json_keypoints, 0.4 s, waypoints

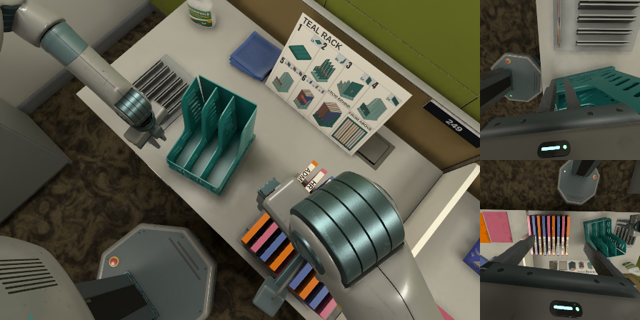R 490 -179 608, 0 0 -100, 0 100 0, 128. L 427 284 150, 1 0 -100, 96 28 0, 20. Camera 413 -141 1139, 17 21 -96, 77 -63 0
{"right": {"points": [490.5, -179.5, 728.1, 490.2, -253.5, 608.1, 490.2, -105.5, 608.1]}, "left": {"points": [426.3, 284.7, 269.7, 446.2, 289.8, 149.7, 407.8, 278.8, 149.6]}}

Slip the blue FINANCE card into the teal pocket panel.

{"right": {"points": [490.5, -179.3, 728.0, 490.4, -253.3, 608.0, 490.4, -105.3, 608.0]}, "left": {"points": [404.4, 445.1, 260.5, 423.9, 448.2, 140.5, 384.6, 440.6, 140.6]}}
